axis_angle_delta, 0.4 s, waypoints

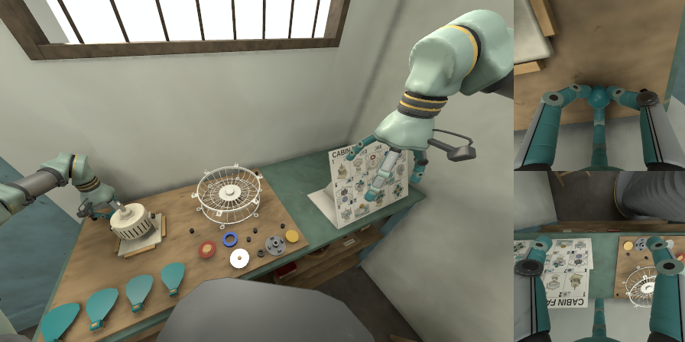R 448 -230 327, 0 0 -100, 0 100 0, 142, tips 0 -82 147, 71 41 147, -71 41 147. L 442 627 30, 0 0 -100, -77 64 0, 26, tips 0 20 146, 19 -11 146, -18 -11 146. Base. Camera 109 13 593, 76 10 -64, 13 -99 0

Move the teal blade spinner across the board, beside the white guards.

right position: 0.0 0.0 0.0; rotation: 0.59 -0.80 -0.06 0.1
left position: -0.4 -1.7 6.0; rotation: -0.04 0.04 1.00 3.6; gripper: 1.2; thumb: 0.0 -2.4 -1.3; index: -2.9 1.7 -2.0; middle: 2.9 1.7 -2.0
base: 0.0 0.0 0.0
